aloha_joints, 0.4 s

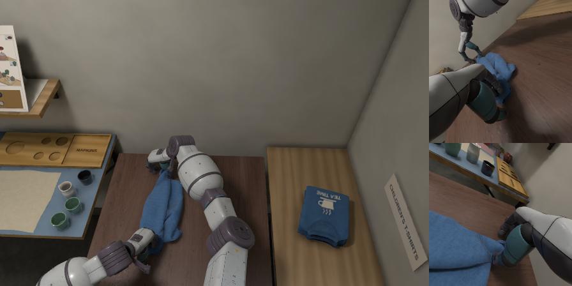R joints 88 17 -50 49 74 -62 -44, 949 -76 23, 1 0 -100, 50 86 0, 52, tips 22 22 153, 30 94 155, 6 94 154. L joints 60 30 -59 123 16 -84 48, 581 -31 25, 1 0 -100, -94 34 -1, 42, tips 22 -27 153, 30 -89 155, 6 -89 154. Torso joints 421. Base. Camera 55 -253 1218, 66 -5 -75, -10 -100 -2
[1.049, 0.522, -1.030, 2.153, 0.282, -1.471, 0.833, 0.35, 0.022, -0.027, 0.153, 0.030, -0.089, 0.155, 0.006, -0.089, 0.154, 1.528, 0.295, -0.873, 0.864, 1.286, -1.082, -0.775, 0.43, 0.022, 0.022, 0.153, 0.030, 0.094, 0.155, 0.006, 0.094, 0.154, 0.421, 0.000, 0.000, 0.000]

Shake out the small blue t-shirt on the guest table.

[1.048, 0.522, -1.031, 2.149, 0.282, -1.468, 0.832, 0.33, 0.022, -0.029, 0.153, 0.029, -0.086, 0.154, 0.006, -0.086, 0.154, 1.526, 0.292, -0.872, 0.856, 1.287, -1.078, -0.781, 0.41, 0.021, 0.025, 0.153, 0.030, 0.091, 0.155, 0.006, 0.091, 0.154, 0.421, 0.000, 0.000, 0.000]
